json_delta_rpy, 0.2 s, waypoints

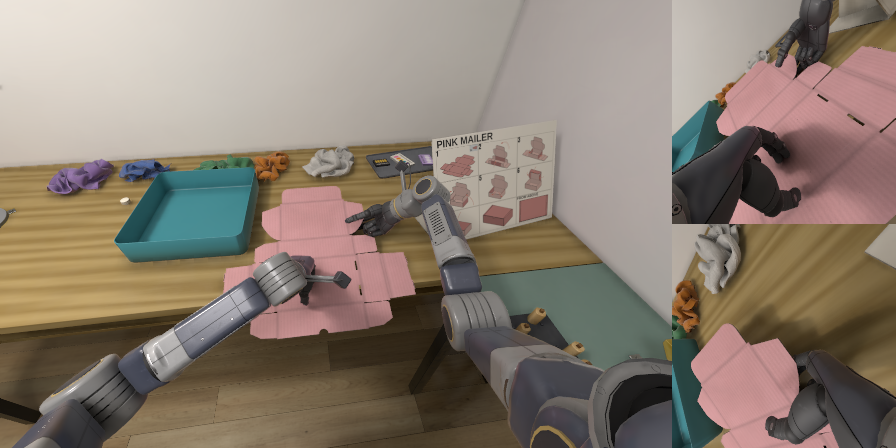R 671 -162 61, 4 96 -27, 52 -26 -82, 55, tips 15 12 124, 23 82 125, 7 82 125, -10 40 67, -21 39 60. L 498 -13 23, 0 0 -100, -98 22 0, 43, tips 15 -17 125, 23 -76 125, 6 -75 125, -10 -40 66, -21 -39 59. Base. Head -10 43. Camera 116 -16 602, 71 -13 -69, -18 -98 0

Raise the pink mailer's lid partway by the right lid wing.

{"right": {"position": {"x": -4.1, "y": -1.6, "z": 4.8}, "rotation": {"roll": 1.6, "pitch": -2.4, "yaw": 0.5}, "thumb": {"thumb_x": 0.1, "thumb_y": -0.3, "thumb_z": 0.0}, "index": {"index_x": 0.0, "index_y": -0.1, "index_z": 0.0}, "middle": {"middle_x": 0.0, "middle_y": 0.1, "middle_z": 0.0}, "ring": {"ring_x": 0.0, "ring_y": 0.0, "ring_z": 0.1}, "little": {"little_x": 0.2, "little_y": 0.0, "little_z": 0.0}}, "left": {"position": {"x": 0.6, "y": 0.1, "z": -14.0}, "rotation": {"roll": 0.4, "pitch": 1.7, "yaw": 0.0}, "grip": 0.46, "thumb": {"thumb_x": -0.1, "thumb_y": 0.0, "thumb_z": -0.1}, "index": {"index_x": 0.1, "index_y": -0.8, "index_z": 0.2}, "middle": {"middle_x": 0.0, "middle_y": -0.9, "middle_z": -0.1}, "ring": {"ring_x": 0.0, "ring_y": 0.0, "ring_z": 0.1}, "little": {"little_x": 0.3, "little_y": 0.0, "little_z": 0.1}}, "base": {"forward": -0.1, "left": 0.1, "turn_left": 0.0}, "head": {"pan": -0.1, "tilt": 0.0}}
